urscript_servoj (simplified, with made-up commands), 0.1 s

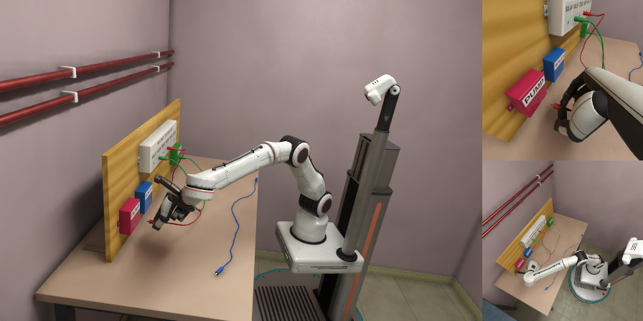R joints -33 34 68 -75 101 116, 732 218 98, 50 0 -86, -10 -99 -5, 0, tips 24 52 154, 27 80 156, 9 64 89, -14 61 80, -31 59 72. Torso joints 310. Base. Camera 655 1225 757, -18 -91 -37, -98 15 12
servoj([-0.5808, 0.6004, 1.1828, -1.3090, 1.7568, 2.0321])
rq_move(255)
set_thumb([0.024, 0.052, 0.154])
set_index([0.027, 0.080, 0.156])
set_middle([0.009, 0.064, 0.089])
set_ring([-0.014, 0.061, 0.080])
set_little([-0.031, 0.059, 0.072])
set_torso([0.310])
set_base([0.000, 0.000, 0.0000])

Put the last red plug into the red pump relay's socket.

servoj([-0.5726, 0.7043, 1.0551, -1.3743, 1.8355, 1.9731])
set_thumb([0.026, 0.060, 0.151])
set_index([0.028, 0.071, 0.152])
set_ring([-0.014, 0.061, 0.079])
set_little([-0.030, 0.059, 0.073])
